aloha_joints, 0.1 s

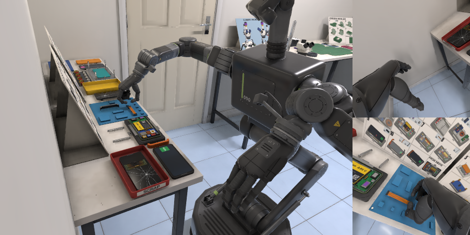R joints 123 95 -115 119 -108 53 -142, 448 -416 829, 2 14 -99, 99 -10 0, 7, tips 17 31 106, 18 63 108, 6 43 74, -10 40 66, -21 39 59. L joints 69 68 -32 127 68 -96 46, 453 301 939, 0 0 -100, -100 0 0, 96, tips 15 12 123, 21 -106 124, 4 -106 125, -13 -107 122, -28 -104 102. Torso joints 171. Base. Camera 815 553 1341, -47 -73 -49, -85 52 6
[1.199, 1.183, -0.557, 2.224, 1.191, -1.668, 0.811, 1.00, 0.015, 0.012, 0.123, 0.021, -0.106, 0.124, 0.004, -0.106, 0.125, -0.013, -0.107, 0.122, -0.028, -0.104, 0.102, 2.140, 1.660, -2.001, 2.072, -1.882, 0.929, -2.483, 0.08, 0.017, 0.031, 0.106, 0.018, 0.063, 0.108, 0.006, 0.043, 0.074, -0.010, 0.040, 0.066, -0.021, 0.039, 0.059, 0.171, 0.000, 0.000, 0.000]

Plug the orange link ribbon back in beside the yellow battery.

[1.199, 1.183, -0.557, 2.224, 1.191, -1.669, 0.812, 1.00, 0.015, 0.012, 0.123, 0.021, -0.106, 0.124, 0.004, -0.106, 0.125, -0.013, -0.107, 0.122, -0.028, -0.104, 0.102, 2.123, 1.673, -2.008, 2.057, -1.880, 0.903, -2.509, 0.08, 0.017, 0.031, 0.106, 0.018, 0.064, 0.108, 0.006, 0.043, 0.074, -0.010, 0.040, 0.066, -0.021, 0.039, 0.059, 0.171, 0.000, 0.000, 0.000]
